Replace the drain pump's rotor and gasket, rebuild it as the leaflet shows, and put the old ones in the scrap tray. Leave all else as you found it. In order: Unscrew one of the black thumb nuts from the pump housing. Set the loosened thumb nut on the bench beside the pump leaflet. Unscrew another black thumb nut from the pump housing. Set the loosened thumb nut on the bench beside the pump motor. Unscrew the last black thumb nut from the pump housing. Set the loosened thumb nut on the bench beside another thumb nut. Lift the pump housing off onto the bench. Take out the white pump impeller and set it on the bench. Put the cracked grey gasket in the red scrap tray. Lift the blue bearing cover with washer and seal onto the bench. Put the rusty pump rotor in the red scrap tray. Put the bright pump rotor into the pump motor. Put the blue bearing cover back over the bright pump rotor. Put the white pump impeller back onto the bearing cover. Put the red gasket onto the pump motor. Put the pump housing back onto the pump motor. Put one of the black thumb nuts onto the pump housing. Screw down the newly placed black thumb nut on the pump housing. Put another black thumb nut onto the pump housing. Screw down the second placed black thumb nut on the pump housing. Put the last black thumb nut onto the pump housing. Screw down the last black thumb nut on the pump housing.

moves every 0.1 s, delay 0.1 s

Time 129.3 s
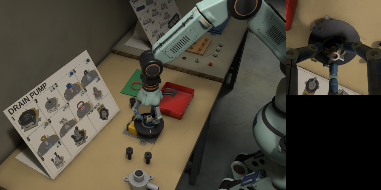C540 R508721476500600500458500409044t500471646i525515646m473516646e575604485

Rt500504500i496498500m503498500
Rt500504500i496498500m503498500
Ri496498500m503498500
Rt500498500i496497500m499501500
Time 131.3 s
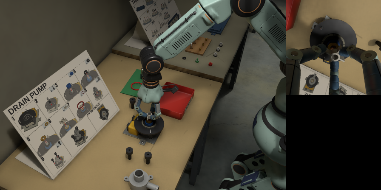C540 R509716474500600500460500408025t500476646i514511644m485512644e578602485

R519497458500489500500
R521502452500487500500
R521508453500487500500
R520514457499487499500
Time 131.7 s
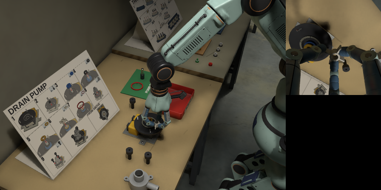C540 R516714458500600501475500403025t500476646i514511644m484511644e582598478

R517519463499487499500
R513524471500487500500
R510529477500487500500
R507534484499488500500
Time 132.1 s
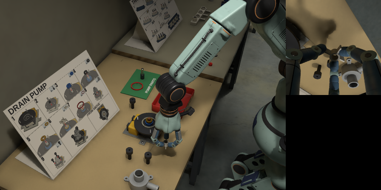C540 R523722442500600501495501400025t500476646i514511644m484511644e581601470

R505535490499490500500
R502528495i497493498m502494499
R501520498500498500500
R500514500
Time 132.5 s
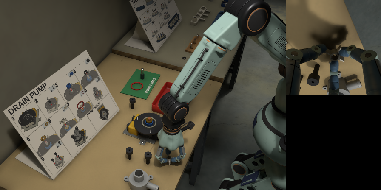C540 R525736437500600500509500400025t500476646i514511644m484511644e575608465

R500510500
R500506500
hold
hold
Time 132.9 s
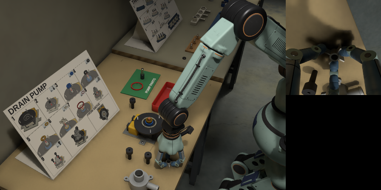C540 R525740436500600500509500400025t500476646i514511645m484511644e573610464

R500500500
hold
hold
Ri498492498
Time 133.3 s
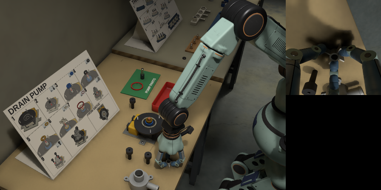C540 R525740436500600500509500400025t500476646i514511645m484511644e573610464

Rt500506498i499495499m501497499
R500501500500502500500t500501500i500499500m500499500
R500501500500503500500t500498500i501501500m498501500
R500501501500503500500t500496500i503502500m496502500
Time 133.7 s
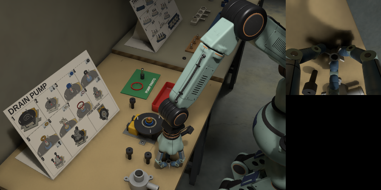C540 R525740436500600500508500400026t500475647i514511645m484511644e573610464

R500498501500503500500t500492500i510505501m492504501
R500491500t500480499i523511501m479510501
R500482500t500484500i520509502m482509502
R499474502t500491500i513506501m487506501
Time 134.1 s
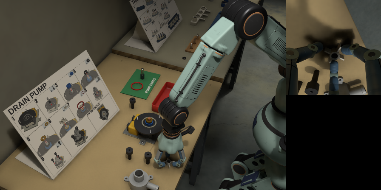C540 R525739437500600500504500400045t500466647i523516646m476515645e574609464

R498471505i505502500
R495470511500499500500
R492472517i501500500
R488476524500499500500
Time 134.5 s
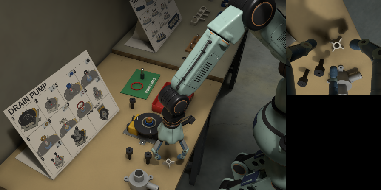C540 R524727439500600500505500400070t500457647i536522646m463521646e579603468

R485481530500498500500
R482485537
R481490542500499500500
R478494546500499500500
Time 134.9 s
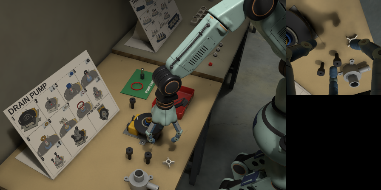C540 R518718452500600500507500400070t500457647i537522647m463521646e581600475

R479499546501499500500
R482504539501499500500
R487508527
R492513515500499500500
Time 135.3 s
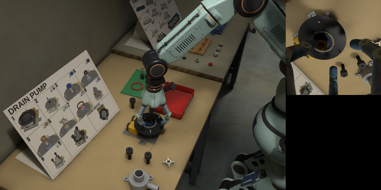C540 R510717471500600500509500400070t500457647i537522647m463521646e578602484

R496515507
R499515502
R500512501
R501507500
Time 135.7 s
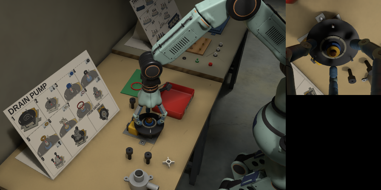C540 R507723475500600499509499400070t500457647i537522647m463521646e574605485

hold
hold
hold
R500501500
R499502500
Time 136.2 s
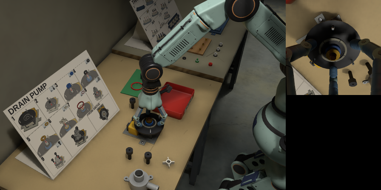C540 R508725475500600500509500400070t500457647i537522647m463521646e574606485

R499503500
R500504500
R500504500
R500503500
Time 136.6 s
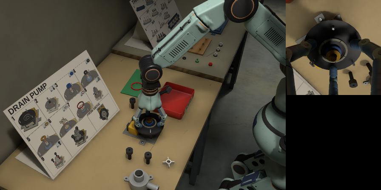C540 R507726475500600500509500400070t500457647i537522647m463521646e573607485

R500500500
hold
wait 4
Rt500505500i496497500m504498500
hold
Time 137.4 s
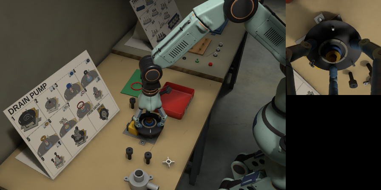C540 R508726475500600500509500400070t500457647i537522647m463521646e573607485

Rt500505500m504498500
Rt500505500i496498500m504498500
Rt500505500i496498500m504498500
Rt500505500i496498500m504498500
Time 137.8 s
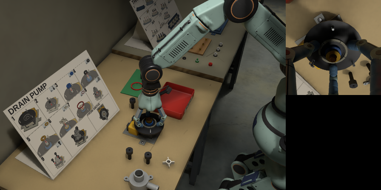C540 R508726475500600500509500400059t500463647i533519647m468519646e573607485

Rt500505500i496498500m504498500
Rt500501500i496498500m504498500
Rt500501500i499499500m501499500
Rt500505498i494497498m505497498
Rt500507498i493496498m507496498
Rt500508498i492496498m507496498
Ri493496498
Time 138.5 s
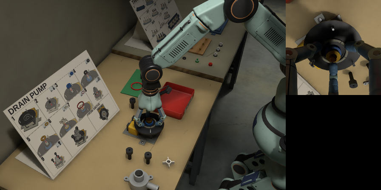C540 R508726475500600500509500400049t500468646i529517646m472516646e573607485

hold
Rt500505499i493496498m507496498
Rt500504499i492496498m508496498
Rt500505499i491495498m509495498
R500500500t500506498i490494497m510494497
R500495500t500507498i489494496m511494496
R500488501
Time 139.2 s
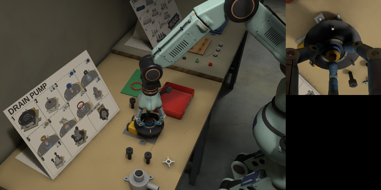C540 R508726475500600500509500400043t500472646i526515646m474515646e573607485

R500483500
R501482501
R502483503500501500500
R506485509500503500500
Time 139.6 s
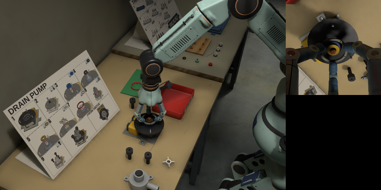C540 R508719475500600500509500400043t500472646i526515646m474514646e576603485

R512488520500507500500
R519492531500510500500
R525497540500511499500
R529502545501511499500
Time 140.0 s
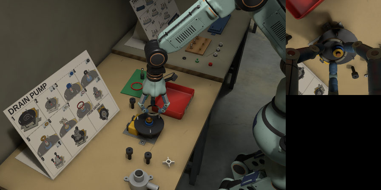C540 R513714483499600499500499400043t500472646i526515646m474514646e582598489

R529506545501512500500
R527510543500512500500
R525514539500512499500
R521518532501512499500
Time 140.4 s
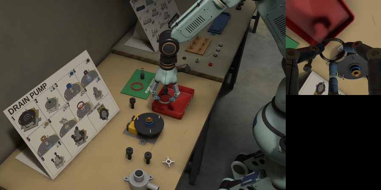C540 R525717503499600499482499402043t500472646i526515646m474514646e588594498

R516523525501512500500
R513527520500511500500
R508530514500510500500
R505529508501507500500
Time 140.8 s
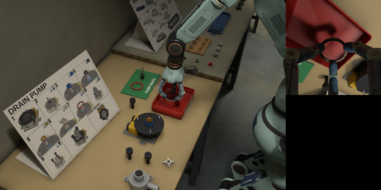C540 R533726514500600499465499406043t500472646i526515646m474514646e587596503

R503523503501504500500
R501516501
R500512500
R500509500
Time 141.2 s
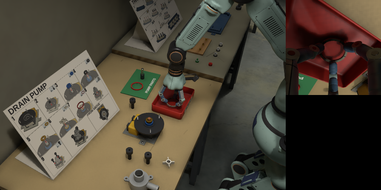C540 R534736517500600500459500409043t500472646i526515646m474514646e582601506

R499504500
R500501500
hold
hold
hold
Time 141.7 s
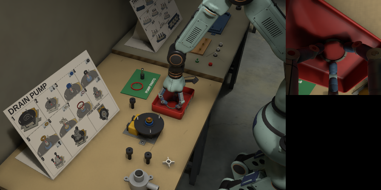C540 R534739517500600500459500409043t500472646i526515646m474514646e580603506

Rt500503499i494497498m506497498
Rt500496500i500501500m500501500
Rt500493501i504503501m496503501
R500501500t500492501m495504501
Rt500495501i505504501
Ri503502500
Ri501501500
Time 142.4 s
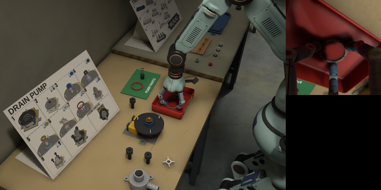C540 R534739517500600500459500409054t500465647i530517647m470517647e580603506

R500498500m500500499
R500492500i499499500
R500485500
R500478500
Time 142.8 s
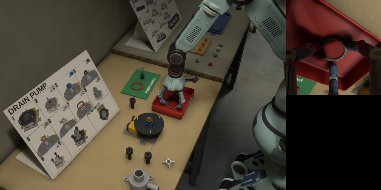C540 R534737517500600500459500409055t500465647i531518647m470518646e581602506

R500473500m500500501
R500471500
R500474500
R500480500
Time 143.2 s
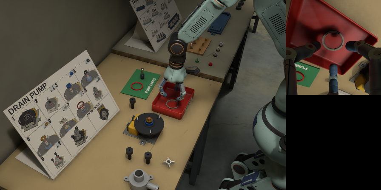C540 R534725517499600500459500409055t500465647i530517647m469518647e588596504

R500486500
hold
hold
R500500500
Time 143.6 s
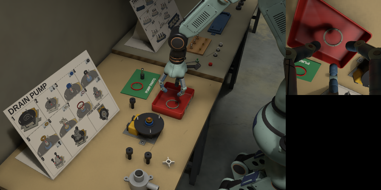C540 R534720516500600500459500409055t500465647i530517647m469518647e591593503

hold
Ri501501500m499500500
Rt500491502i508505502m492504502
Rt500475504i522513504m478512503
Rt500463502i534519502m467519501
Rt500466498i533519498m468519498
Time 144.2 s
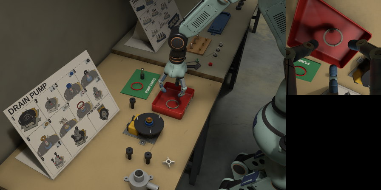C540 R534720516500600500459500409073t500455649i538522649m462522649e591593503

Rt500477496m478513496
Rm490506497
Rt500495498
Rt500498499
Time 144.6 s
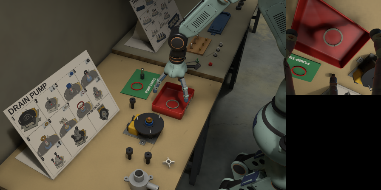C540 R534720516500600500459500409142t500420647i570540647m430540647e591593503

hold
Rt500501500i499500499m501500499
R500498499t500514501i490494500m510494500
R499494498m510494500
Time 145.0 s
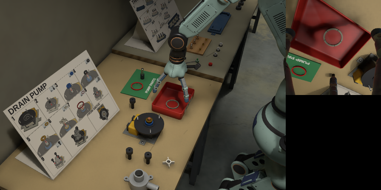C540 R534720516500600500459500409142t500418646i570541647m430541647e591593503

R497492496500499500500t500511500i491495500m510494500
R494491492t500506499i492495499m509495499
R492492487500498500500t500504499i491495499m510495499
R490493483500497500500t500504500i491495500m510494500
